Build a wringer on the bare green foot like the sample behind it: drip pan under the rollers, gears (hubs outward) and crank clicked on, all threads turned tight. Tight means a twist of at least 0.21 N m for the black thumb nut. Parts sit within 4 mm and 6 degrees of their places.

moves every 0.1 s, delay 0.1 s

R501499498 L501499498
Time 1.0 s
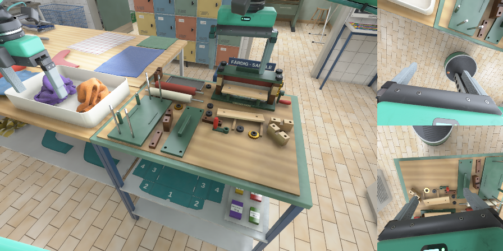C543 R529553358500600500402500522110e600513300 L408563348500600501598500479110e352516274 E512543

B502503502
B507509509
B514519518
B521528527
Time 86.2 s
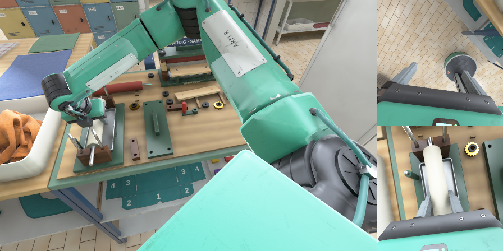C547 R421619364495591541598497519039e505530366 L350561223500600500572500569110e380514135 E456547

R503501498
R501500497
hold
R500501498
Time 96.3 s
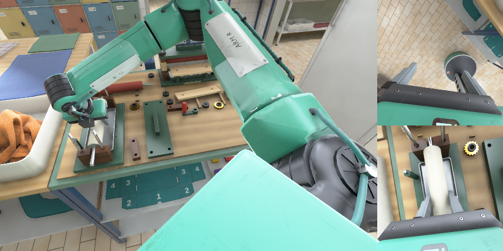C547 R422619363493591541598498520039e507532367 L350561223500600500572500569110e380514135 E456547

R508500501
R508501501
R507501501500501499500
R504501501500499499500
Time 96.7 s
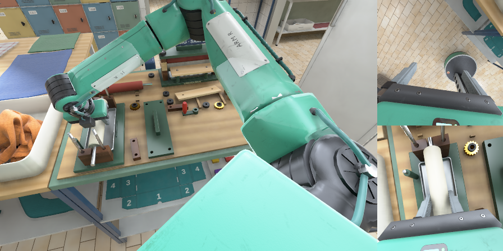C547 R422619363493591541598499520039e508532367 L350561223500600500572500569110e381514135 E456547

R502501501500497499500
R500501501
R499501501500501499500
R499501501500506499500
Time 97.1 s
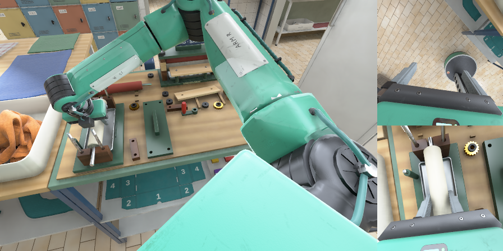C547 R421619363493591541598498521039e507532367 L350560223499600500572500569110e380514135 E456547

R499501500500507500500
hold
R500500500500502500500
R501500500500498500500
R500500499
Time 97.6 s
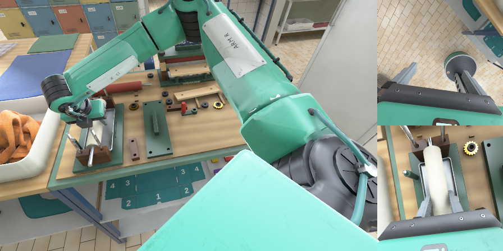C547 R421619363495591541598497519039e505532367 L350560223499600500572500569110e379514135 E456547

R501500498
hold
R502500497
R503500497
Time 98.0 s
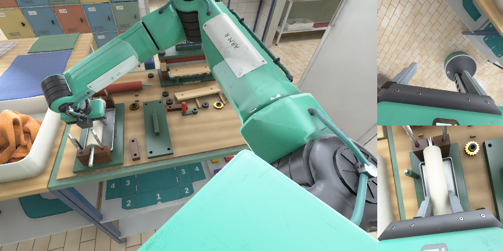C547 R421619363494591541598497520039e505532367 L350560223499600500572500569110e380514135 E456547

R502500497
R502500498
R501500498
hold
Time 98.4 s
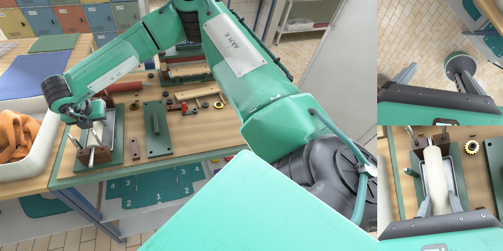C547 R421619362494591541598497520039e506532367 L350561223500600500572500569110e380514135 E456547

R500500499
R499500498
hold
R498500498
R497500498
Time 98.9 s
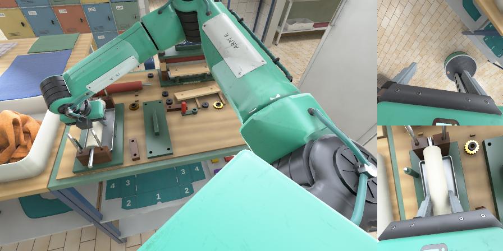C547 R421619362494591541598497520039e505532366 L350560223499600500572500569110e379514135 E456547

R496499497500499501500
R494499497
R495499497500500501500
R496500498500503501500
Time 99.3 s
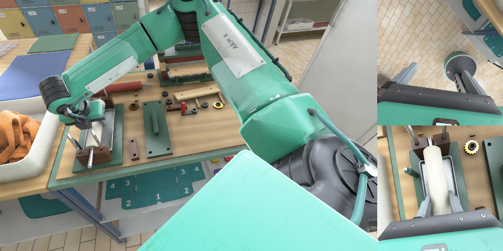C547 R420619362495591541598497520039e504532366 L350560223499600500572500569110e379514135 E456547

R499499499500505501500
R501499500500506502500
R503499501500504502500
R503499501500499501500
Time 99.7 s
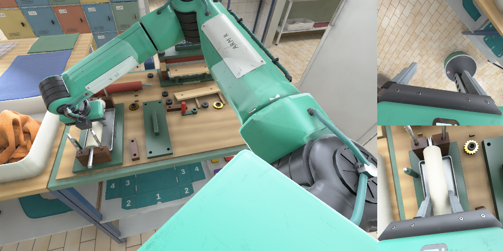C547 R420619362495591541598496520039e504533366 L350560223499600500572500569110e379514135 E456547

R502499501500498500500
R502499500500498500500
hold
hold
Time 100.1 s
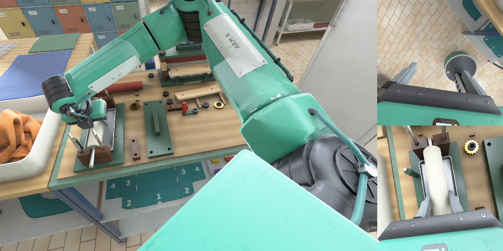C547 R422619362494591541598497520039e506533367 L350561223500600500572500569110e380514135 E456547

hold
R500499500
R499499499
R499501499
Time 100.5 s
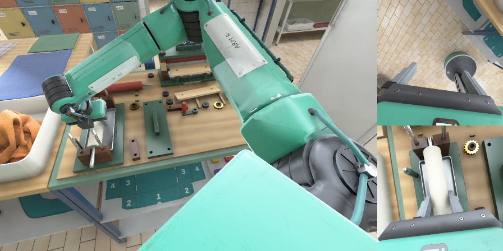C547 R421619362494591541598497520039e506533367 L350560223499600500572500569110e380514135 E456547

R500503499
R501505499
R501507499
R501498500
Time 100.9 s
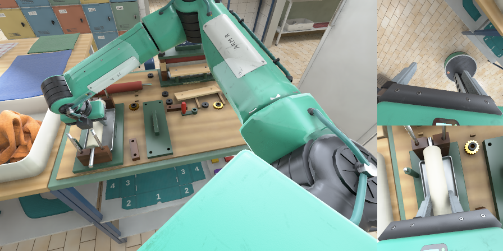C547 R421619362494591541598498520039e505533367 L350560223499600500572500569110e379514135 E456547

hold
hold
hold
hold
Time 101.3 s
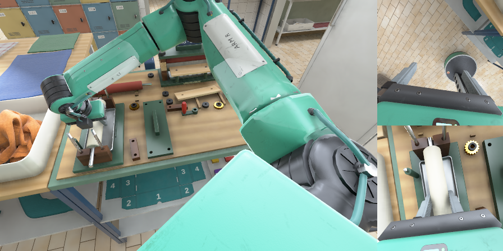C547 R421619362494591541598497520039e506533367 L350560223500600500572500569110e380514135 E456547

hold
R501498498
hold
R501499499
R501500500
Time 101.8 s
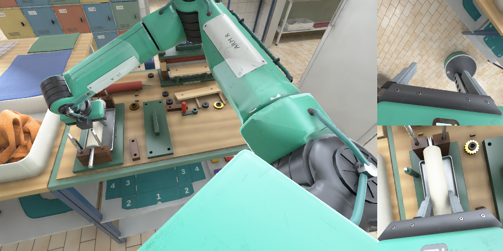C547 R421619362494591541598497520039e506533367 L350560223499600500572500569110e380514135 E456547

R501502500
R501504500
R501506500
R501508500
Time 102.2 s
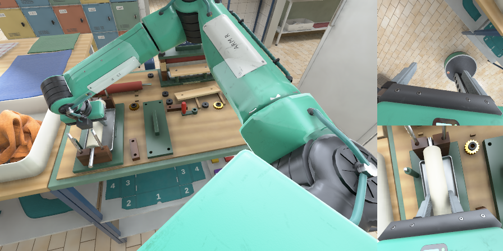C547 R421619362494591541598498520039e505533367 L350560223499600500572500569110e379514135 E456547

R501498500
hold
hold
hold
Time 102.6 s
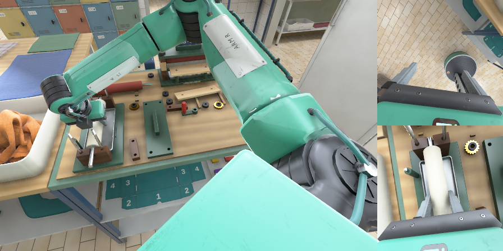C548 R421619362494591541598497520039e506533367 L350561223500600500572500569110e380514135 E456547

hold
hold
R501500500500499500510
hold
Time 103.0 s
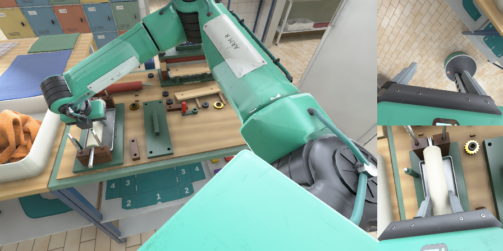C547 R421619362494591541598497520039e506533367 L350560223499600500572500569110e380514135 E456547

hold
hold
R502489501
R503471501499499500500
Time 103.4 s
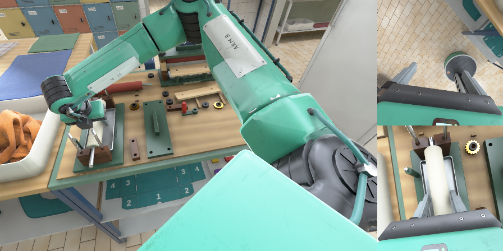C547 R421619362494591541598497521049e506533367 L350561223500600500572500569110e380514135 E456547

R512460508498492501500
R527463521495481501500
R541477533492471500500e573500517
R548492539491466499500e578511515
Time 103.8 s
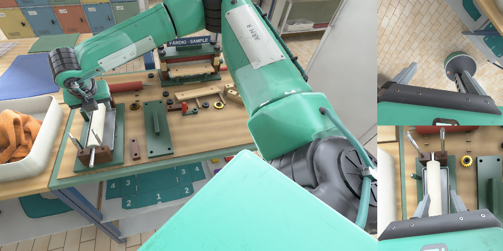C547 R428605368486593535592499538049e518528370 L350561223500600500572500569110e380514135 E456547

R550503540491464498532e573520510
R551509539491464497500e564523505
R551510539492464495500e553525502
R551509539493464494500e541520499
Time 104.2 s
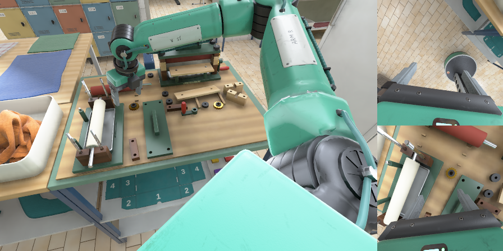C548 R448607384477597512562505578081e549535374 L350560223499600500572500569110e379514135 E456547

R553510539493463493500
R553510539494463493500
R554510539495463492500
R554509540496463491500
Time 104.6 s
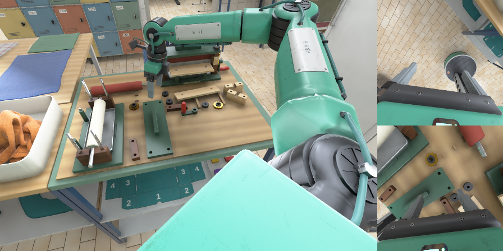C548 R470611400486599492516511598081e563543373 L350560223499600500572500569110e379514135 E456547

R551508538498466491500e499504501
R544507534499470492500e496501501
R532505524500478494500e496501501
R515502511
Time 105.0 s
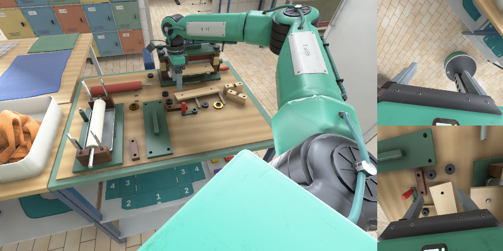C548 R490614415502599484472516595081e565545373 L350560223499600500572500569110e379514135 E456547

R504500502501497498500
R500499499
hold
R504504499
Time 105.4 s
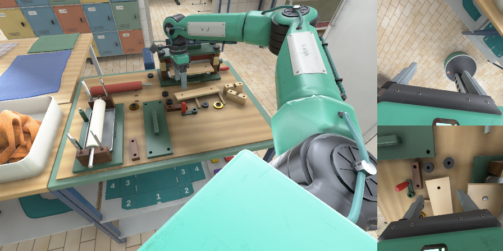C548 R492615417505599485468516593081e565545373 L350560223499600500572500569110e379514135 E456547

R512515499501501500500
R518523499
R518525498501501500500
R513523498
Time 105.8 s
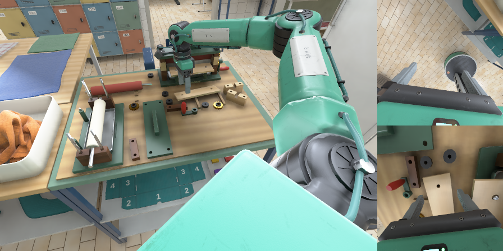C548 R497622417505599486468515594081e568548372 L350560223499600500572500569110e379514135 E456547

R507520497
R503514498
R501508498
hold
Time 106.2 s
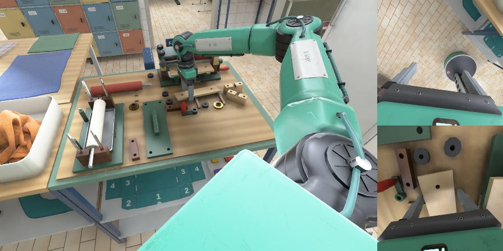C548 R500630416506599486469515594081e570551372 L350560223499600500572500569110e379514135 E456547

hold
R501500499
R501500499500500500460
R501500499500500500460
R501500499500500500460
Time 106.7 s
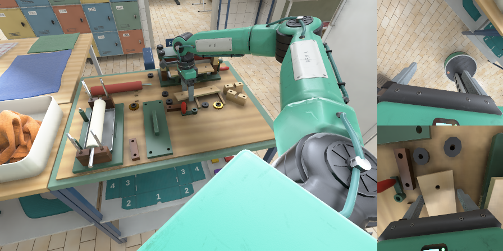C547 R499630416505599487469514594080e570551372 L350560223499600500572500569110e379514135 E456547

R501500499500500500490
R501500499500500500490
R501500499500500500490
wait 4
R500482498
R496464496500503500500e500487499
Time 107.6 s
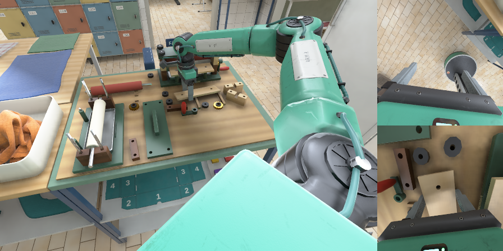C548 R500630416505599487469514594071e571551372 L350560223499600500572500569110e379514135 E456547

R480455489502510501500e495483500
R464460481503518501500e484483503
R452465476503523500500e477484504
R448469474503525500500e470483505
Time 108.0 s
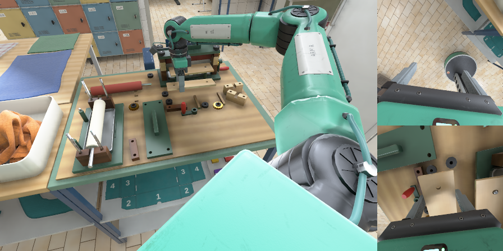C547 R489613411502599489486511598071e569545372 L350560223499600500572500569110e379514135 E456547

R447472473504525500500
R448473473504526500500
R449473473504527500500
R449472473504527499500
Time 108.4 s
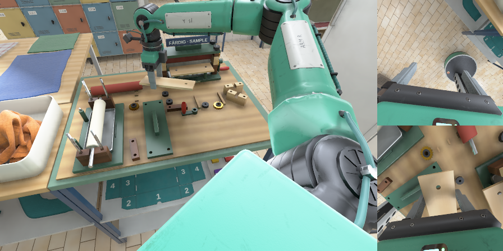C548 R467602400500600494523506597071e557538373 L350560223499600500572500569110e379514135 E456547

R449472474503526499500e453477497
R448472473503526499500
R448476473503527498500
R447480472503527498500
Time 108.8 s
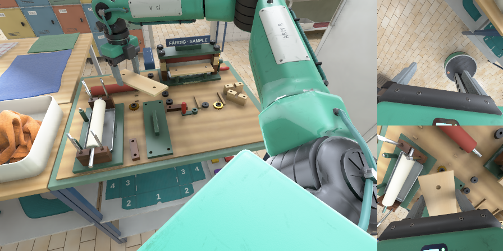C547 R445591390501600499558500582071e539529372 L350561223499600500572500569110e380514135 E456547

R446488471503528497500
R447496471503528497500
R446504470503529497500e435496478
R449510472502527497500e437503476
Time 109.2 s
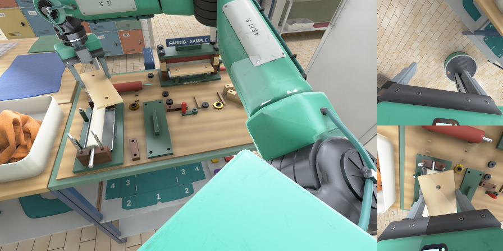C547 R422587378506600502585494552071e514524367 L350561223499600500572500569110e380514135 E456547

R460527477501521498500e448514481
R473546484501515499500
R484552491500510499500
R490546495500507500500
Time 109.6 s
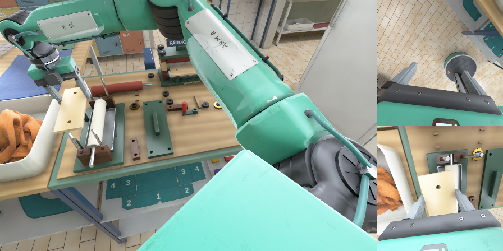C547 R406601370510599502596490526071e494528360 L350561223500600500572500569110e380514135 E456547

R496527497
hold
R502498499500500500500
hold
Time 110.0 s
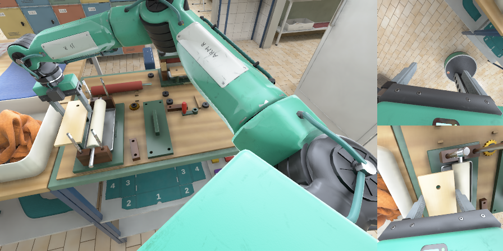C547 R404610369510599502597489522071e489535359 L350560223500600500572500569110e380514135 E456547

hold
hold
R501501501
R502502501
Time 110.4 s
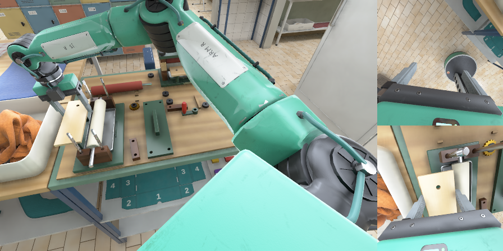C547 R404610369511599502597489522071e489535359 L350560223500600500572500569110e380514135 E456547

R502503501
R502504501
R502504500
R501504500
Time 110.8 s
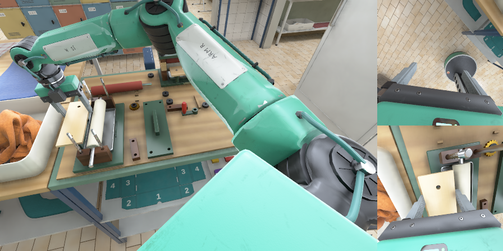C547 R404612369511599502597489522071e489536359 L350560223499600500572500569110e380514135 E456547

R501504500
R502504499
R502502499
hold
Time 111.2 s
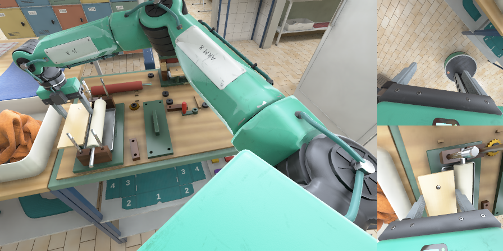C547 R404614369511599502597489522071e488537359 L350560223500600500572500569110e380514135 E456547

hold
hold
hold
hold
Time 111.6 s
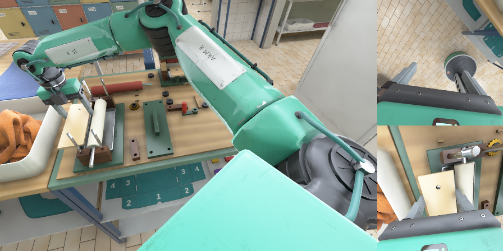C547 R404615369511599502597489522071e488537359 L350560223500600500572500569110e380514135 E456547

R500499500
R499500500500500500510
R499500499500500500507
hold
R502500500
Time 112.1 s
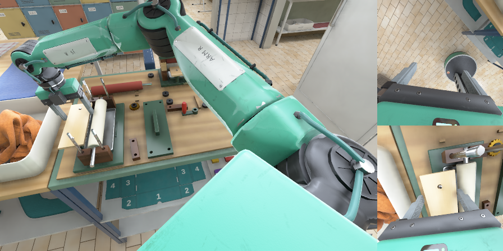C547 R403615369511599502597489522078e488537359 L350561223500600500572500569110e380514135 E456547

R502496500
R506481501500499501500
R513466503500498501500
R533469509500495501500
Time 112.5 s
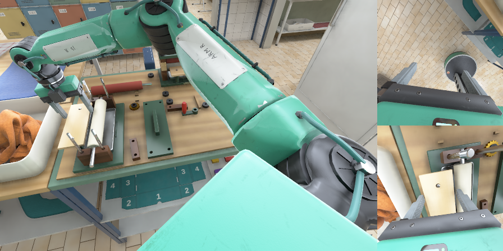C547 R404612369511599502597489523078e489536359 L350560223500600500572500569110e380514135 E456547

R555484515500493501500
R567495520499491501500e563488524
R568499520499490501466
R567501518499490501500
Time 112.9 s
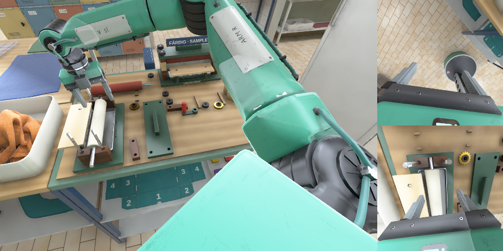C547 R426604375508600503594491533078e508528366 L350560223499600500572500569110e380514135 E456547

R568502517500491501500
R567502518500491501500
R568503519499491501500e565506505
R568504519499490501500e566507500
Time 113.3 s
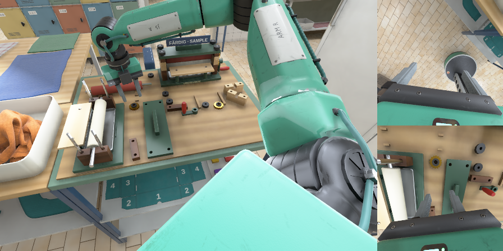C547 R453605383506600503589493546044e537528372 L350560223500600500572500569110e380514135 E456547

R567504518499490501500
R568504518499491500500
R567503518499491500500
R567504518500491501500
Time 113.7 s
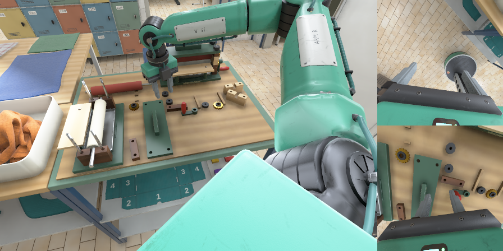C547 R481607390504600502582495558044e565533371 L350560223500600500572500569110e379514135 E456547

R566504517500490501500
R566505517499490500500
R566505518499491500500
R567505518499491500500
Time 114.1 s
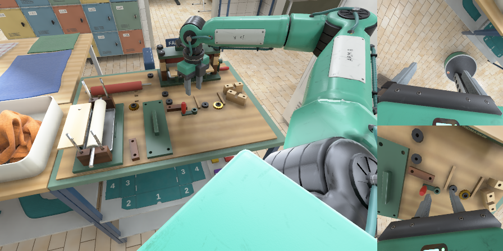C547 R508609397502600501573497569044e590544363 L349560223499600500572500569110e379514135 E456547

R567506517500491500500
R567506517500491500500
R565506517499491501500
R558506515499492500500
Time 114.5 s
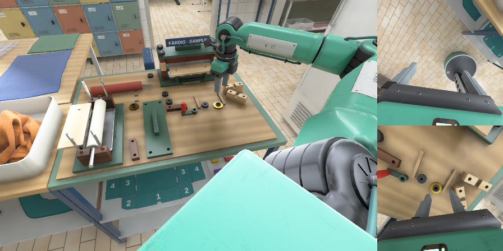C547 R536612404501600501563499578044e608556351 L349560223499600500572500569110e379514135 E456547

R547504513500493500500
R529502507
hold
hold
